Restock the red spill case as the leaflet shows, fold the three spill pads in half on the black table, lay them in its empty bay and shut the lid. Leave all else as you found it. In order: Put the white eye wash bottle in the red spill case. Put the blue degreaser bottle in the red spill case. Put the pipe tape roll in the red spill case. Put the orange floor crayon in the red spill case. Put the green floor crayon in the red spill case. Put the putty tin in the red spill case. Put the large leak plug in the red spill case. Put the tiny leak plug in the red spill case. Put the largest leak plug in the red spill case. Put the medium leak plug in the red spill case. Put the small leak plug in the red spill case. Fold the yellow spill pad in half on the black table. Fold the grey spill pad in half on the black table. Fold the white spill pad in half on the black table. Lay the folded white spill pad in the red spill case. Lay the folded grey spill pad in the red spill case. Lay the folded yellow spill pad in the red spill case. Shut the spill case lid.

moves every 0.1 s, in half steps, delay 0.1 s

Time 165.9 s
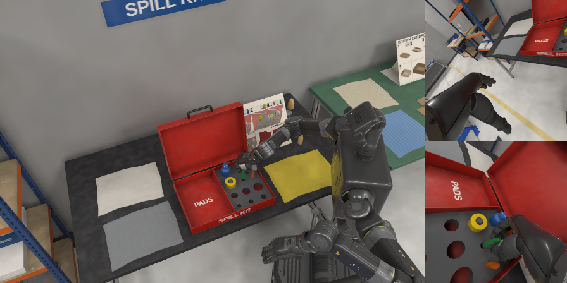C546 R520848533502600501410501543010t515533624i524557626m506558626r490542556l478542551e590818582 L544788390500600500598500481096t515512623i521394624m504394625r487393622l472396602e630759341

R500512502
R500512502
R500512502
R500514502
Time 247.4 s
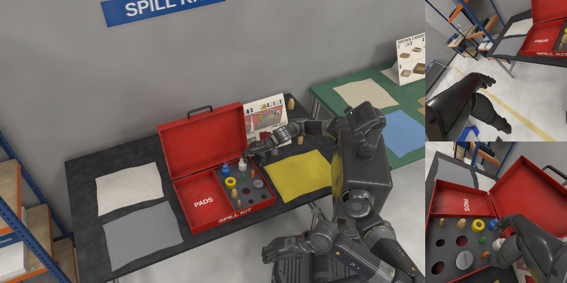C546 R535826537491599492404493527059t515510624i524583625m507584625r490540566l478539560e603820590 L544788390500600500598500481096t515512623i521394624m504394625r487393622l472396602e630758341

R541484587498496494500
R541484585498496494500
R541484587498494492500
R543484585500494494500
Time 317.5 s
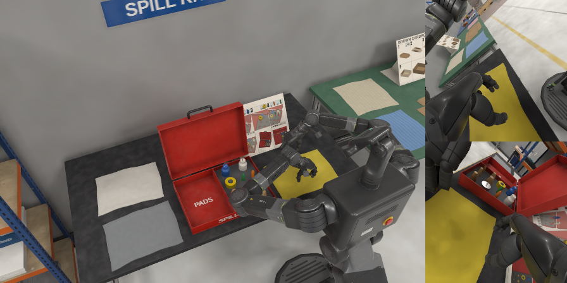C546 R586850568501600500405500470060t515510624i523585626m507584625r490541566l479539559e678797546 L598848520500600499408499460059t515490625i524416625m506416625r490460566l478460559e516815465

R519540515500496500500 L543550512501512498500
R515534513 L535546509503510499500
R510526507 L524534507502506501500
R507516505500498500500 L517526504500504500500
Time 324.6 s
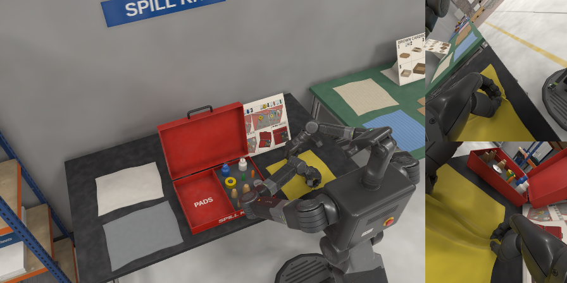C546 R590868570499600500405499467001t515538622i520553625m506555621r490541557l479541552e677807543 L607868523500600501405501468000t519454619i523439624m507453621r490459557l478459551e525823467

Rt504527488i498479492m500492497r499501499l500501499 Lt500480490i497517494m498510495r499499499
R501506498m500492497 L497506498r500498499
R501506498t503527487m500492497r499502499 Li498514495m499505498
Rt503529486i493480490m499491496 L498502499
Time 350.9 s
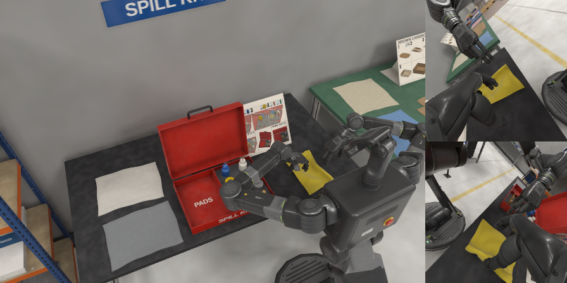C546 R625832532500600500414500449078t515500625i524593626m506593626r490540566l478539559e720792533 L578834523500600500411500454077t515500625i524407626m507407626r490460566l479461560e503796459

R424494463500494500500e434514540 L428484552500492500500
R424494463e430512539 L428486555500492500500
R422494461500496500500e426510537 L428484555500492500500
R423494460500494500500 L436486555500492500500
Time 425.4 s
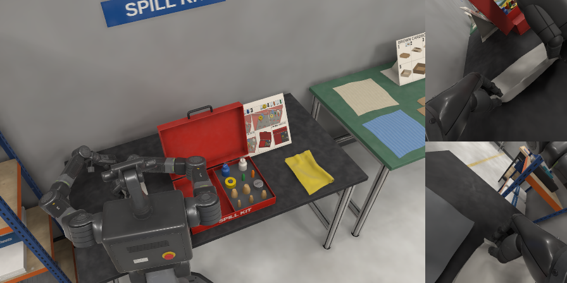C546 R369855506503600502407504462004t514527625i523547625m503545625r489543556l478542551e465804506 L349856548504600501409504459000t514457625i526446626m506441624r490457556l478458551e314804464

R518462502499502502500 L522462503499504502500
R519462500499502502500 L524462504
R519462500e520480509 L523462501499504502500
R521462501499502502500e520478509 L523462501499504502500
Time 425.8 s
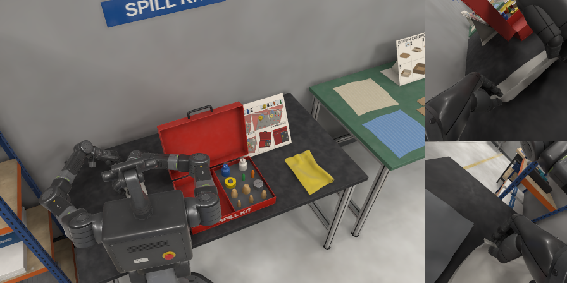C546 R372848507502600501407502464004t514527625i523547625m503545625r489543556l478542551e469802507 L354848549503600501408503461000t514457625i526446626m506441624r490457556l478458551e314802466

R520462503499502502500 L522462503
R520462503 L524462504499504502500
R518462502497502501500 L524462504
R519462500 L524460504499504504500
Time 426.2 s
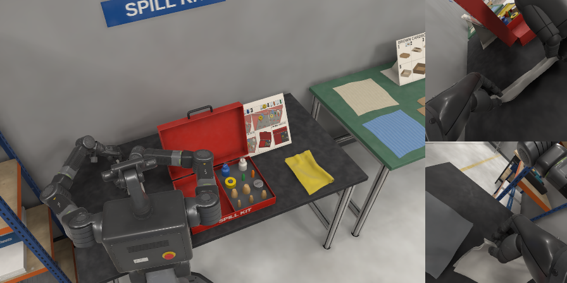C546 R375842507501600501406501465004t514527625i523547625m503545625r489543556l478542551e473798509 L357842550502600500407502463000t514457625i526446626m506441624r490457556l478458551e316799469

R521462501500504500500 L522462503
R521462501 L523462501499504502500e508476515
R520464498499502502500 L523462499499504502500
R521466494499502502500 L523464495
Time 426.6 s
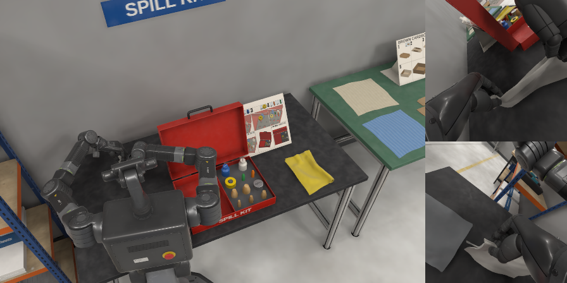C546 R379834508500600500406500466004t514527625i523547625m503545625r489543556l478542551e477795510 L362834550500600500406500465000t514457625i526446626m506441624r490457556l478458551e317795471

R520470490 L524470491499502502500
R520472484500502500500 L524474485
R520476477 L526476479500502500500
R522478472500502500500 L526478473500502500500
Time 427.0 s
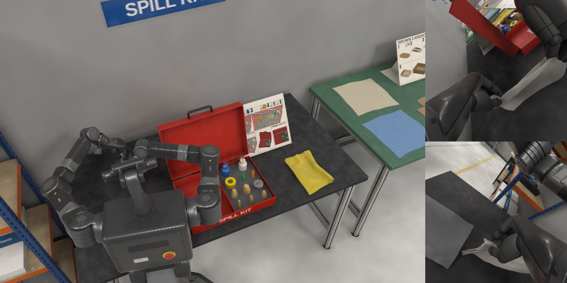C546 R382830505500600500405500467004t514527625i523547625m503545625r489543556l478542551e480793510 L365830548500600499406499466000t514457625i526446626m506441624r490457556l478458551e317793472

R523482470 L527480469500504500500
R524484468 L527482469
R524484468498502499500 L527484469
R524482468 L527484471500502500500
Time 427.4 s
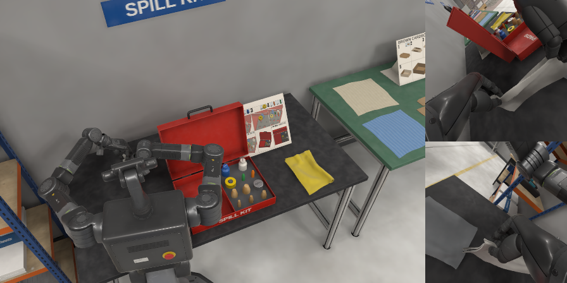C546 R386827500500600500405500468004t514527625i523547625m503545625r489543556l478542551e485792511 L370827543499600500405499468000t514457625i526446626m506441624r490457556l478458551e315793470

R524482468500502500500e523488501 L529482470
R524482468e521486501 L529482470
R524482468500502500500 L529480470500502500500
R522482467 L527482469500504500500
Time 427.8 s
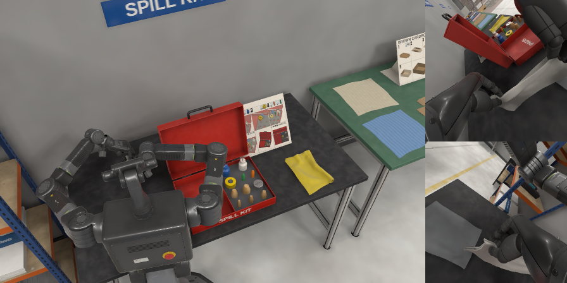C546 R390824494500600500405500469004t514527625i523547625m503545625r489543556l478542551e488790511 L375824537499600500405499469000t514457625i526446626m506441624r490457556l478458551e313792469

R524484468 L527482469
R523484470500502500500 L527484469
R523482470 L527482471500502500500
R520484471 L524484472
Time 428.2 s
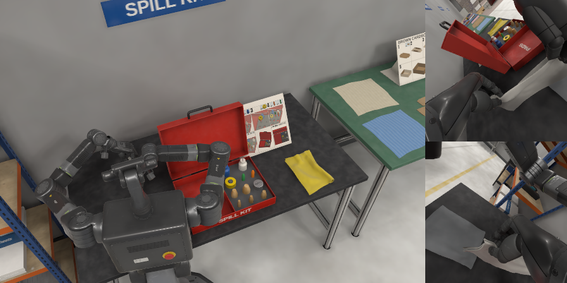C546 R394821488500600500404500471004t514527625i523547625m503545625r489543556l478542551e492788510 L380821532499600500405499470000t514457625i526446626m506441624r490457556l478458551e313792468

R517486474 L520486477500502500500
R513490481 L515490482
R511492487498502499500 L511492487
R507494492 L507494492
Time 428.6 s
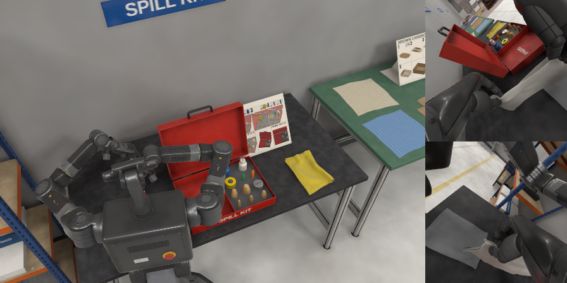C546 R397819485500600500404500471004t514527625i523547625m503545625r489543556l478542551e493788510 L383819528499600500404499471000t514457625i526446626m506441624r490457556l478458551e312792468

hold
hold
hold
hold
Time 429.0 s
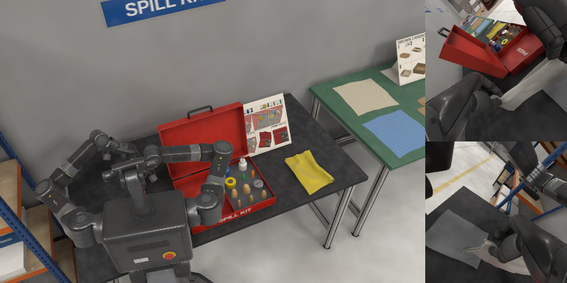C546 R397819485500600499404500471004t514527625i523547625m503545625r489543556l478542551e494787510 L384819528500600500404499471000t514457625i526446626m506441624r490457556l478458551e312792468

hold
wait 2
B499497501
B494490502
B487479505
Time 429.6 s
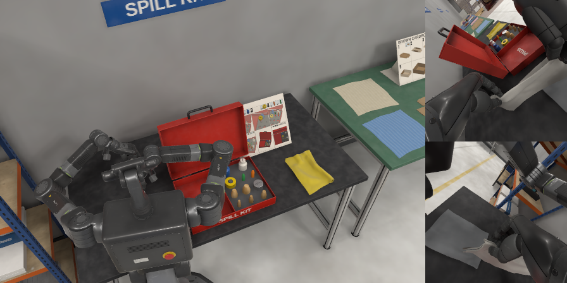C546 R398819484501600499404500471004t514527625i523547625m503545625r489543556l478542551e495787510 L384819528500600500404500471000t514457625i526446626m506441624r490457556l478458551e314792467

R510496495501500503500 B481467508
B476457510
B471450512
B468445513
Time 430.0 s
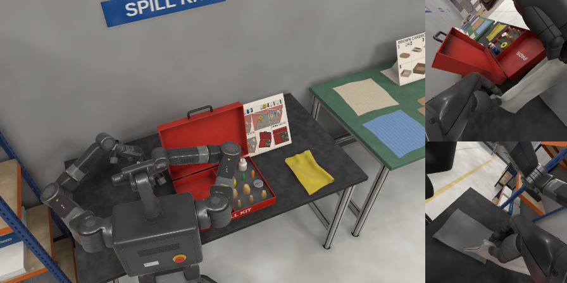C546 R412819478500600500405499469004t514527625i523547625m503545625r489543556l478542551e512788505 L398819521500600500405500469000t514457625i526446626m506441624r490457556l478458551e331791458

B467442514
B468443514
B470447513
B472451512
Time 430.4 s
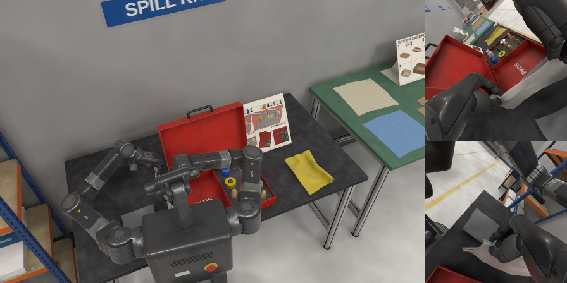C546 R438819467499600500406499465004t514527625i523547625m503545625r489543556l478542551e533788499 L422819510500600500407499464000t514457625i526446626m506441624r490457556l478458551e355792444

B476459510
B481467508
B488479505
hold
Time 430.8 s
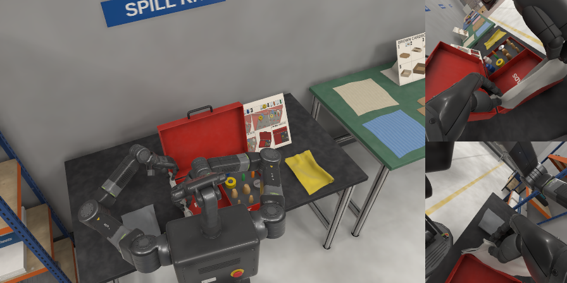C546 R454818461499600500407499463004t514527625i523547625m503545625r489543556l478542551e546788496 L436819503499600500407499462000t514457625i526446626m506441624r490457556l478458551e369792437

hold
hold
hold
hold
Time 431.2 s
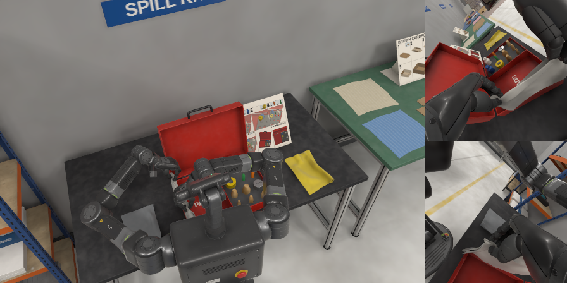C546 R451819462500600499407500462004t514527625i523547625m503545625r489543556l478542551e546788496 L434819504500600500407500462000t514457625i526446626m506441624r490457556l478458551e369792437

hold
L505496498
hold
hold
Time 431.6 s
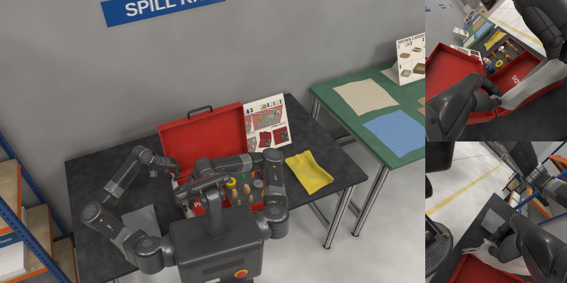C546 R453819461499600500407499462004t514527625i523547625m503545625r489543556l478542551e546788496 L435819504499600500407499462000t514457625i526446626m506441624r490457556l478458551e369792437

hold
hold
hold
hold
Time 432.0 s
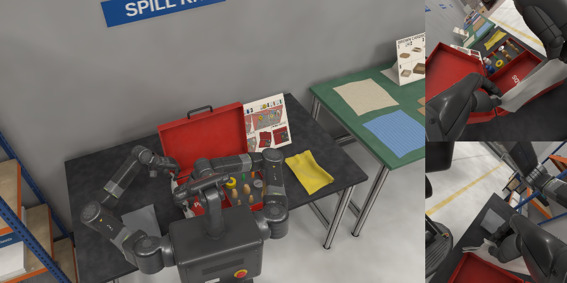C546 R452819462500600499407499462004t514527625i523547625m503545625r489543556l478542551e546788496 L435819504500600500407500462000t514457625i526446626m506441624r490457556l478458551e369792437

hold
hold
hold
hold
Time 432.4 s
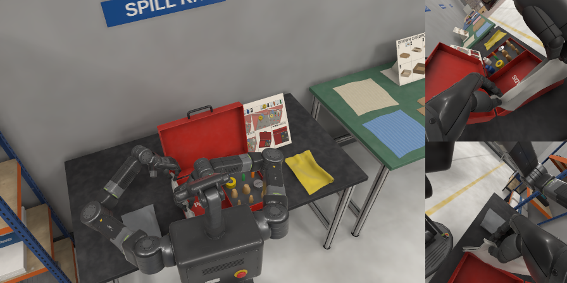C546 R452819462500600500407499462004t514527625i523547625m503545625r489543556l478542551e546788496 L435819504500600500407500462000t514457625i526446626m506441624r490457556l478458551e369792437

hold
hold
hold
hold
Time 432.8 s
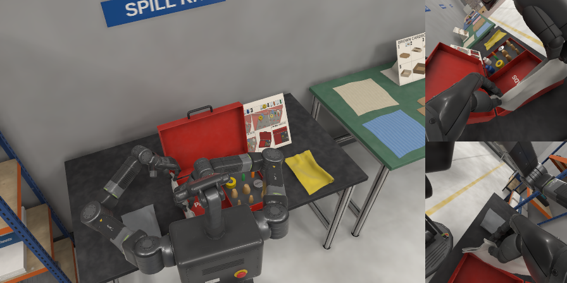C546 R452819462500600500407499462004t514527625i523547625m503545625r489543556l478542551e546788496 L435819504500600500407500462000t514457625i526446626m506441624r490457556l478458551e369792437

hold
hold
hold
hold
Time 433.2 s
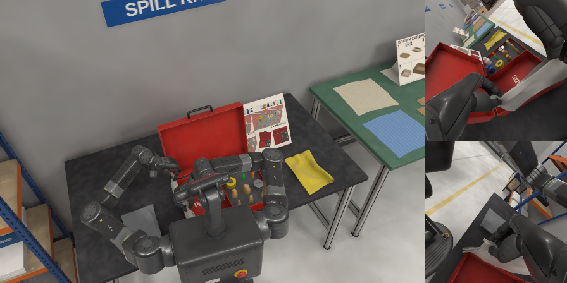C546 R452819462500600500407499462004t514527625i523547625m503545625r489543556l478542551e546788496 L435819504500600500407500462000t514457625i526446626m506441624r490457556l478458551e369792437

hold
hold
hold
hold
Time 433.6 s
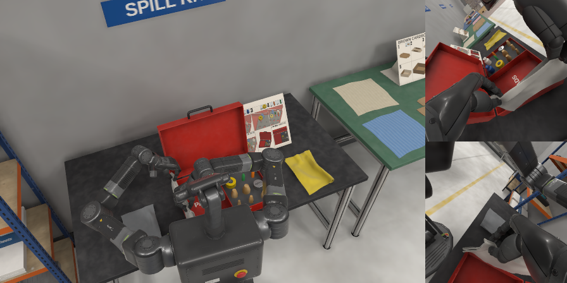C546 R452819462500600500407499462004t514527625i523547625m503545625r489543556l478542551e546788496 L435819504500600500407500462000t514457625i526446626m506441624r490457556l478458551e369792437

hold
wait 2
R503498503 L503498503
R503500508 L505500509
R506502516 L509500515
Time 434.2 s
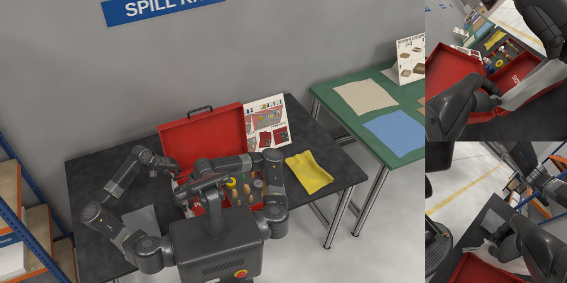C546 R452819462500600500407499462004t514527625i523547625m503545625r489543556l478542551e547788496 L435819504500600500407500462000t514457625i526446626m506441624r490457556l478458551e370792438

R506504520 L511502520
R507504527 L512502527
R508504532 L512502532
R509506535 L514502533
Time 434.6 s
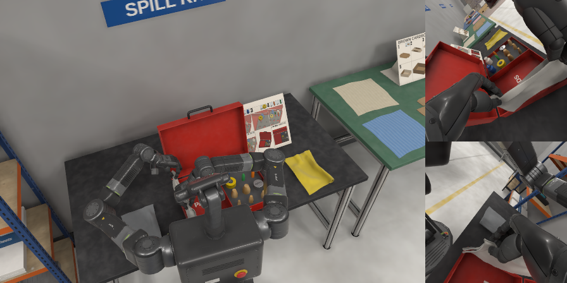C546 R453820467500600499407499462004t514527625i523548625m503545625r489543556l478542551e549789496 L437820509500600500407499462000t514457625i526446626m506441624r490457556l478458551e373792441

R509508533 L516504533
R506514525503500499500 L514510528
R506520516 L512516523503500499500
R506528507 L508524512
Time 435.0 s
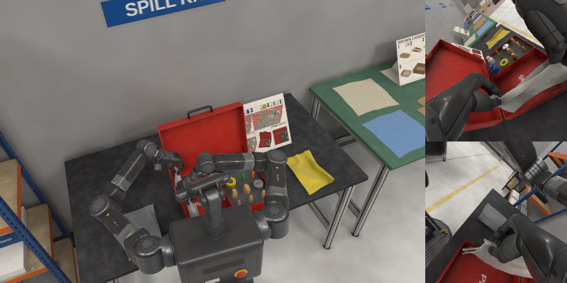C546 R454823473500600500407500462004t514528625i523548625m503545625r489543556l478542551e551790495 L439822516500600500407500462000t514457625i526446626m506441624r490457556l478458551e377792445

R505534502500500500500 L505530504
R504536500 L502534501
R503538499 L503536499
R503536499 L504538500
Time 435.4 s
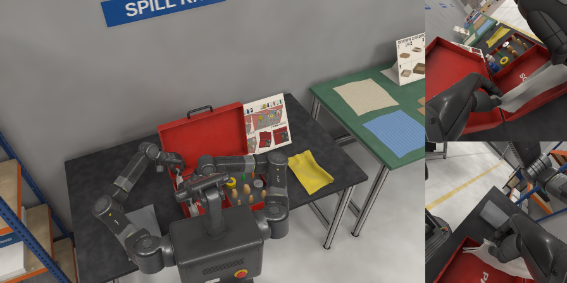C546 R455830474500600500407500462004t514527625i523548625m503545625r489543556l478542551e552794494 L440829517500600500407500462000t514457625i526446626m506441624r490457556l478458551e378796445

R504536500 L504538500
R507534499 L504536500
R509534500 L506534501
R516530503499500502500 L513532501499500502500
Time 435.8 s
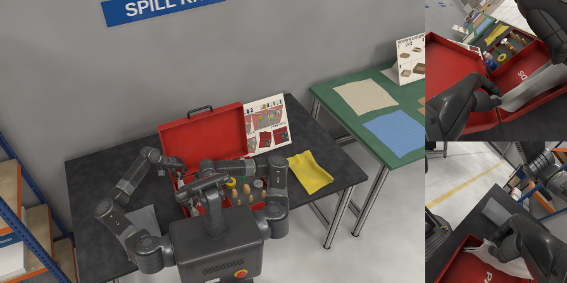C546 R456837474500600500407500462004t514527625i523548625m503545625r489543556l478542551e554798493 L440836517500600500407500462000t514457625i526446626m506441624r490457556l478458551e379799444

R522526505 L519528506
R527524508499500502500 L527524508499500502500
R529522509499500502500 L529524509499500502500
R531522509499500502500 L529522509e521502516
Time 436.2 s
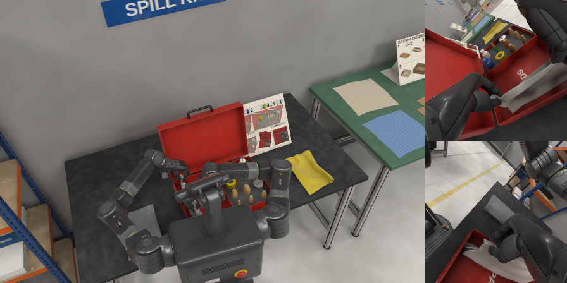C546 R460842476499600500407499462004t514528625i523548625m503545625r489543556l478542551e559801491 L445841519499600499407499462000t514457625i526446626m506441624r490457556l478458551e383802446

R529522509499500502500 L529522509501500503500
R529524509499500502500 L529522509501500503500
R529524509499500502500 L527524508
R529522509499500502500e533504486 L529524509499500502500
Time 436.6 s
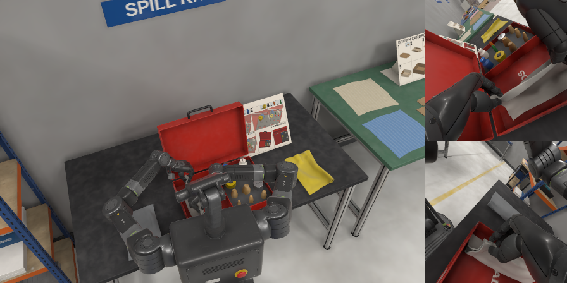C546 R465846478498600499407497462004t514528625i523548625m503545625r489543556l478542551e565803488 L449846520498600499407497462000t514457625i526446626m506441624r490457556l478458551e387802449

R527522508499500502500e530502487 L528522510
R527522508499500502500 L529522509498500504500
R529524509499500502500 L526524510
R529524509499500502500 L527522508
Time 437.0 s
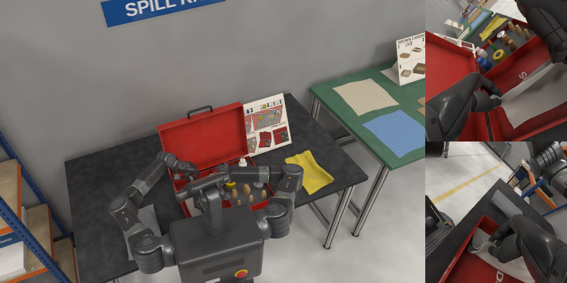C546 R471851480496600498408496462004t514528625i523548625m503545625r489543556l478542551e571804486 L455851523496600498408495462000t514457625i526446626m506441624r490457556l478458551e393804452

R527522508500500504500 L526522510501500503500
R527522508 L527522508
R527522508 L529522509501500503500
R529524509499500502500 L527524508499500502500
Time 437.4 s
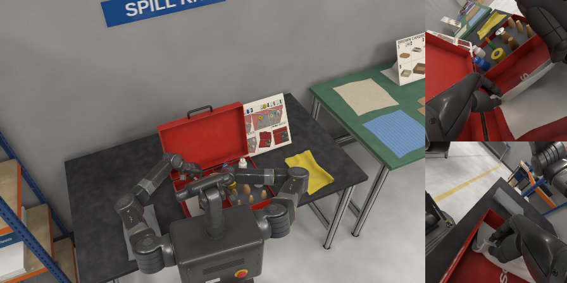C546 R476856482494600498408494462004t514528624i523548625m503545625r489543556l478542551e576805482 L460856525494600498408494462000t514457625i526446626m506441624r490457556l478458551e398805454

R527524508 L526524510499500502500
R528524510499502502500 L526524510499500502500
R527522508 L527522508501500503500
R524520506499500502500 L525518507501500503500
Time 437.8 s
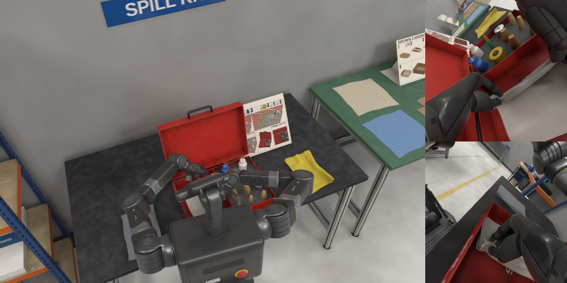C546 R481860484493600497408493463004t514528624i523548625m503545625r489543556l478542551e581806479 L465860527493600497408493462000t514457625i526446626m506441624r490457556l478458551e404807457

R520516505 L520516505
R514512504499500502500 L514512504
R510508502 L510508502500500500500
hold
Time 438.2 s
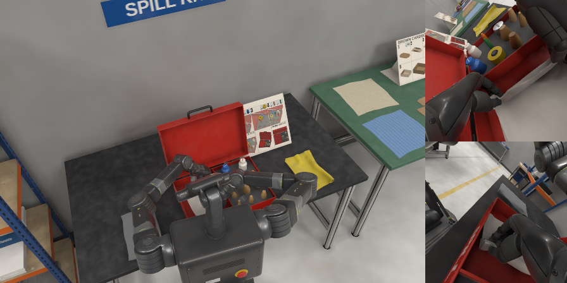C546 R485864485492600497408491463004t514528624i523548625m503545625r489543556l478542551e583807477 L469864528492600497408492462000t514457625i526446626m506441624r490457556l478458551e409807458

R501500498 L500500500
hold
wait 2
Rt502519495i498494497m502495496r500500501 Lt503484494i496509496m500505498r500500501l500500501
Rt502512498i500502500m503503499r501498503l501498502 Lt502495497i498502498m500501499r500501504l501501503
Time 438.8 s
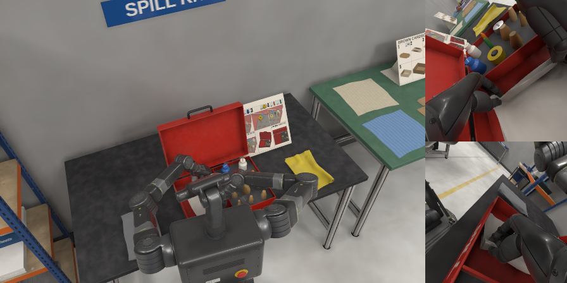C546 R485864486492600497408491463004t514528624i524549625m503546625r490543556l478542551e583807477 L469864528492600497408492462000t514457625i525445626m506441624r490457556l478458551e409807458

Rt501505499i501512501m502513500r501497508l500499504 Lt501508499i499493499m501497500r500502508l501502507
Rt501502500i501514501m502516500r500498505l501498505 Lt501513500i499492499m501496501r500502505l500502505
Ri499514500m502515500r500499503l500499504 Lt501514500i499491500m501495502l500501503
Ri499508498m501509500r500500502l500500502 Lt500509500i499495500m500497501r500500502l500500502
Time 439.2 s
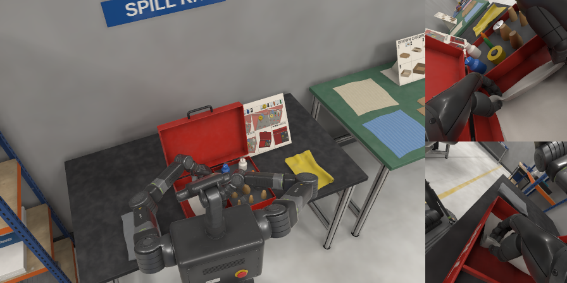C546 R485864485492600497408491463018t515531624i524564626m506563625r490540562l478539556e583807477 L469864529492600497408492462017t515469624i524437625m507437625r490460562l478461557e409808458

Ri499502499m501502500r500500502l500500502 Lt500503500m500499500r500500502
Ri500498500m500499500 Li500501500
Rr500500502l500500502 Lr500500502l500500501
Rr500500502 Lr500500502
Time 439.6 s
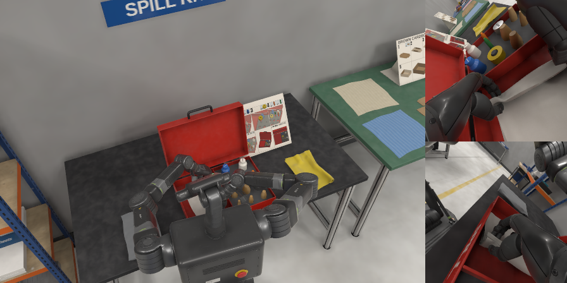C546 R485864485492600497408491463018t515530624i524564626m506564625r490540564l478539558e583807477 L469864529492600497408492462018t515470624i523437625m507437625r490460564l478460558e409808458

Rl501500501
Rl501500501 Ll501500501
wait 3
R500498500501500498500 L501498498501500498500
R504498502502500495500 L501498498502500495500
R506498501503500493500 L501496498503500493500
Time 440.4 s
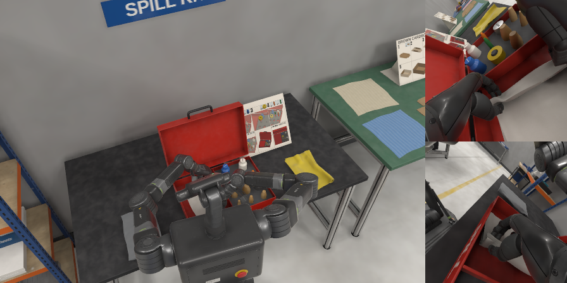C546 R486864486493600497408493463018t515530625i524563626m506564625r490540566l479539559e583806477 L470864529493600498408493462018t515470624i524437625m507437625r490460566l479461560e409808458

R508498501504500491500 L501496498504500491500
R510498502505500489500 L503496497504500486500
R510498502506500487500 L505500498505500485500
R510498502505500485500 L505498498505500485500
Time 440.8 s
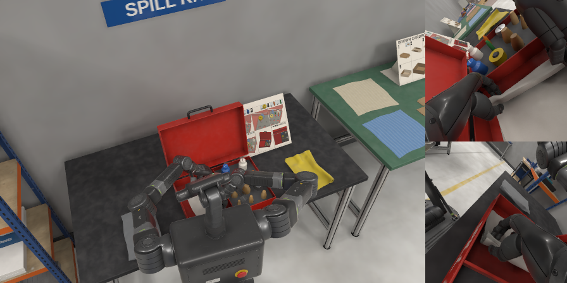C546 R488864487500600500407500462018t515530625i524563626m506564625r490540566l479539559e583805478 L471864529501600500407501462018t515470624i524437625m507437625r490460566l479461560e407810456

R511498505505500485500 L505496498507500485500
R511498505506500487500 L505498498507500485500
R512496503506500487500 L504496500507500485500
R510488502506500487500 L504496500507500485500
